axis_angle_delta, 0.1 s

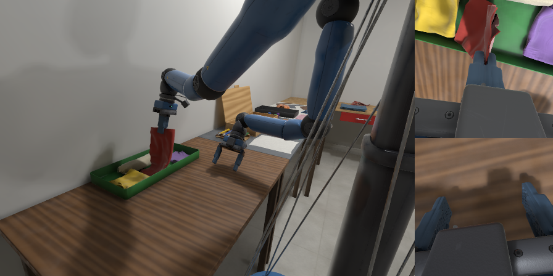R 388 -153 45, 4 62 -79, 100 0 5, 92. L 630 -17 184, 5 22 -97, 1 -97 -22, 3. Base. Camera -2 626 456, 50 -80 -32, -84 -54 4

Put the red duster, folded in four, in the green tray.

left position: 0.0 -1.0 -1.1; rotation: -0.92 -0.39 0.00 1.2; gripper: 0.3
base: 0.0 0.0 0.0
